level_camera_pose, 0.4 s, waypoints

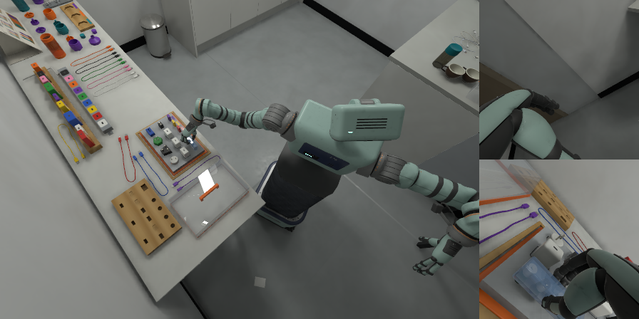R -194 963 571, -5 100 -2, -79 -5 -61, 17, tips 13 24 104, 20 53 105, 5 53 105. L 610 713 36, 0 100 0, 47 0 88, 81, tips 13 10 103, 18 -89 104, 3 -90 105. Base. Camera 1019, 5 90 44, 100 -6 0
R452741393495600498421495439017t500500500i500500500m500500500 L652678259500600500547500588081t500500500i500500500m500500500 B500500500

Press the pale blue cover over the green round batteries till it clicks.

R452742393495600498421495439001t506537481i497481492m500482491
